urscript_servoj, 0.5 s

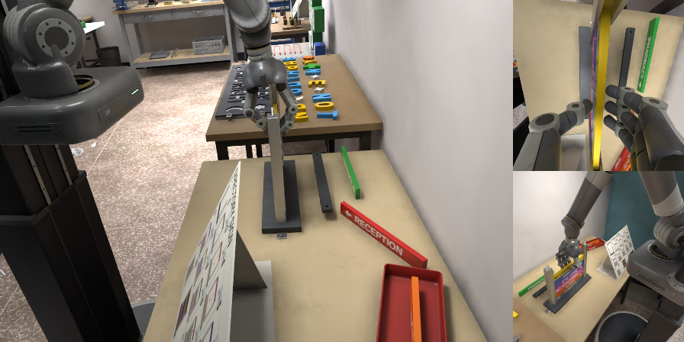R joints -54 32 -22 124 18 25 -1, 454 250 223, 12 2 -99, 98 13 12, 21, tips 0 -23 175, 30 21 178, 0 21 178, -30 21 178. Torso joints 893. Base. Camera 607 -716 623, -19 86 -48, 98 17 -9
servoj([-0.9381, 0.5607, -0.3878, 2.1621, 0.3129, 0.4299, -0.0104])
rq_move(220)
set_thumb([0.000, -0.023, 0.175])
set_index([0.030, 0.021, 0.178])
set_middle([0.000, 0.021, 0.178])
set_ring([-0.030, 0.021, 0.178])
set_torso([0.893])
set_base([0.000, 0.000, 0.0000])

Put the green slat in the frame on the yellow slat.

servoj([-0.9988, 0.4923, -0.4541, 2.1537, 0.2328, 0.5236, 0.0178])
rq_move(210)
set_thumb([0.000, -0.027, 0.176])
set_index([0.030, 0.025, 0.178])
set_middle([0.000, 0.025, 0.178])
set_ring([-0.030, 0.025, 0.178])
